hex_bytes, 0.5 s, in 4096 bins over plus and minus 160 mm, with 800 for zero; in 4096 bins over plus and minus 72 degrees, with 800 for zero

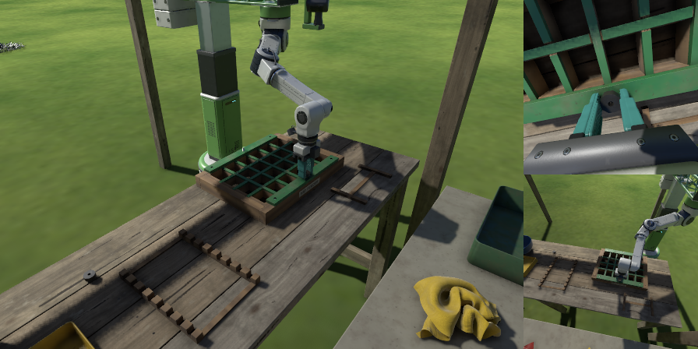R 144 666 1076, 0 100 0, 70 0 71, 30. Base. Camera 748, -1 53 85, 100 2 0

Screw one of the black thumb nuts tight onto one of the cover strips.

8037F98028007FBE5DFFF800800800
